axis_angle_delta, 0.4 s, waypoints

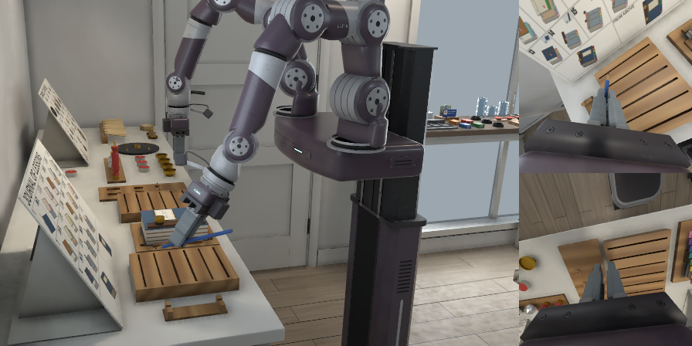R 374 -322 991, 0 0 -100, 2 100 0, 12. L 473 256 979, 55 -3 -83, -61 -69 -38, 7. Base. Camera 645 1284 1426, -30 -91 -28, -95 30 3

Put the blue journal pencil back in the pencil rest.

right position: 0.0 0.0 0.0; rotation: -0.23 -0.71 0.66 0.7
left position: 1.0 6.1 -3.4; rotation: -0.60 -0.27 0.75 32.9; gripper: 0.0
base: 0.0 0.0 0.0
